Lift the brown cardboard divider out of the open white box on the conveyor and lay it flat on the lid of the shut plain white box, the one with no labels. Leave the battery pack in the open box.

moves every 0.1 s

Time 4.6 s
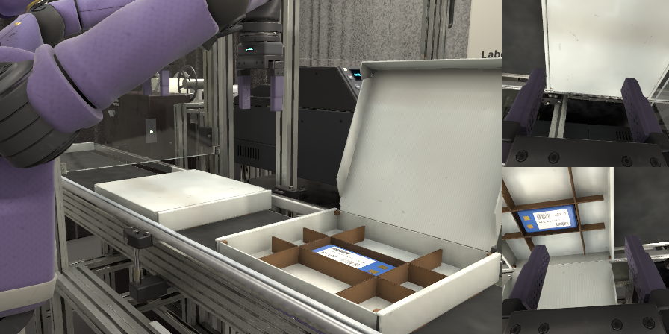C511 R505518446500600499438501579068e489481393 L452515515500600500438500579068e401480491

R499500498 L499500498500500500496
R502500495 L503502493
R506500489 L508506485501500499493
R513499480 L517512473502500498500
R519499472 L526518461503500497496
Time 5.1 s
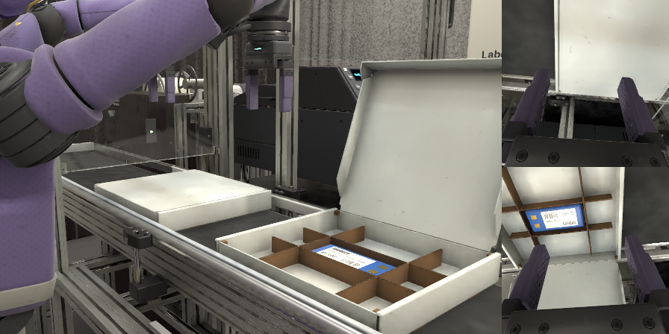C511 R510518441500600499438501579068e491482389 L457519507502600502438499579057e402480491

R523500468 L531521455503500496500
R524500467 L532522453503500495496
R524500467 L533523452502500495500
R524500467 L533524452502500496497e533499485
R524500468 L532523453502500496500e536500481
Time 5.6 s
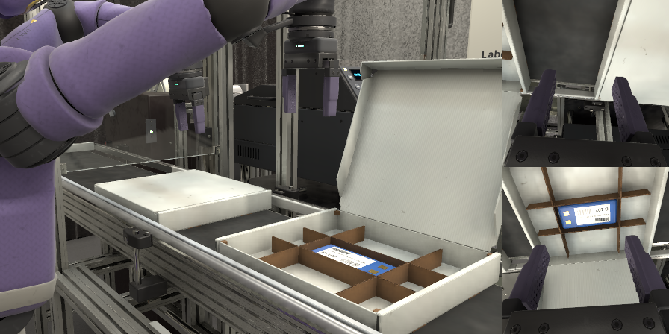C511 R524518423500600500438500579068e494485377 L476532481509599508438499578050e414479486

R524500467 L532523453502500495496e537504479
R520500471 L532523453503501495500e538507476
R515499477 L532523453503501495496e539510472
R509499486 L530524456502500495500e537514470
R503500494 L528526459502500495497e534518468
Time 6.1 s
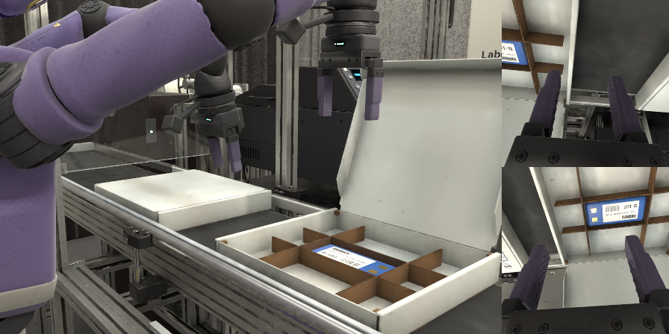C511 R533518410500600500438500579068e494487372 L493546456516598514438499578039e433482471

L525529464503500495500e531523470
L522532468503500495497e527531477
L519534471502501495500e525538481
L518535473502501495500e520542482
L514529478502500496500e516539482
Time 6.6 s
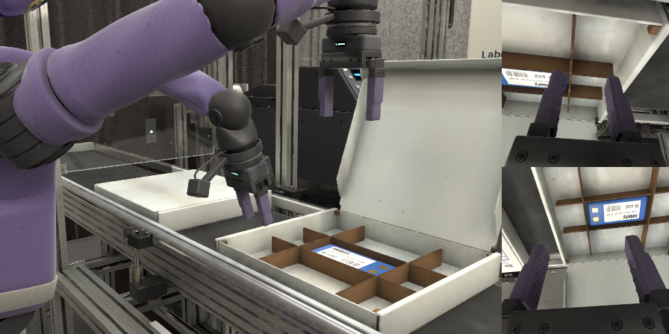C511 R533519410500600499438501579068e494487372 L506564439523595519438500579036e447499458

L509520485502500497500e510531486
R497499500 L504512491e505519490
L500504497501500498500e502510496
L499500500e500506499
Le501505498
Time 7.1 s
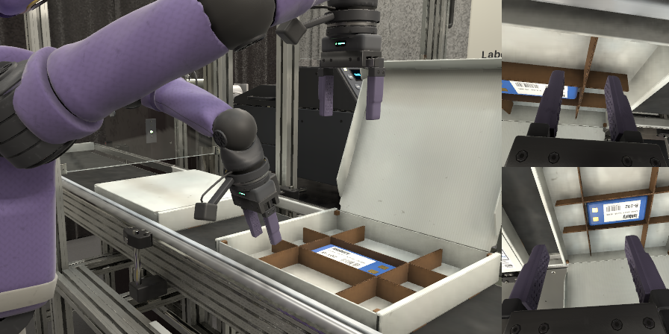C511 R533518410500600499438501579068e494487372 L508569436526594521438500579036e450507455

hold
hold
L497499500
hold
R495499500
hold
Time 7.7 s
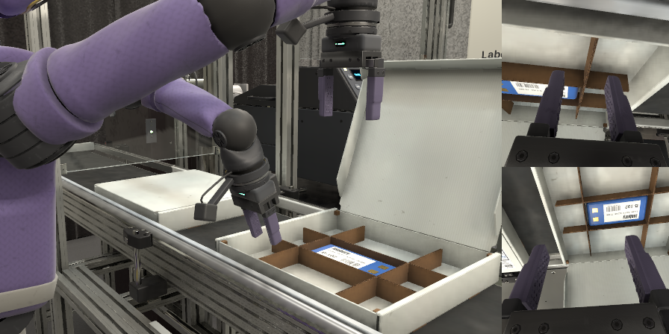C511 R533518410500600499438501579068e494487372 L508569436526594521438500579036e450507455

R496499499
hold
hold
L498500501500500500495
L498506501
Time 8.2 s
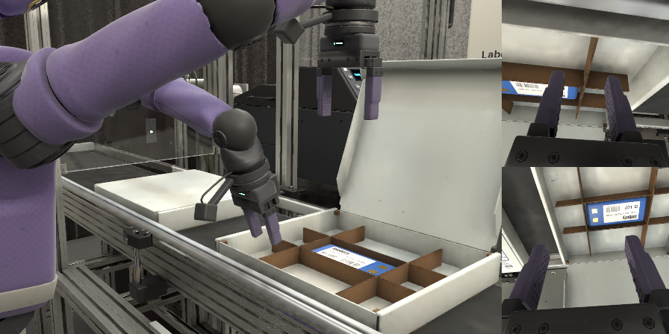C511 R533518410500600499438500579068e494487372 L508569436526594521438500579036e450507455

L498513502500500500490e500515500
L498521503e501524500
L498526504e499527500
L498523503e500526497
L498516502e499520497
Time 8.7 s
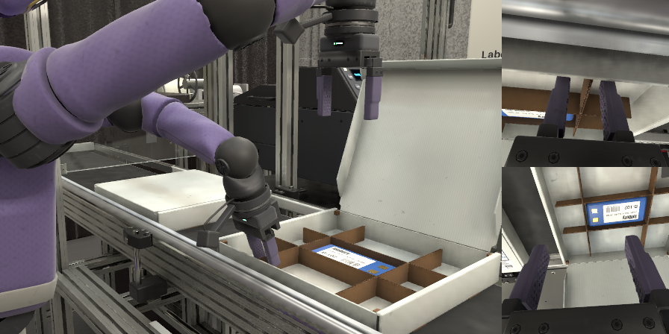C511 R533518410500600499438501579068e494487372 L509580437525595521438499579026e450518455

L497508501
hold
hold
L497498500500500500474
hold
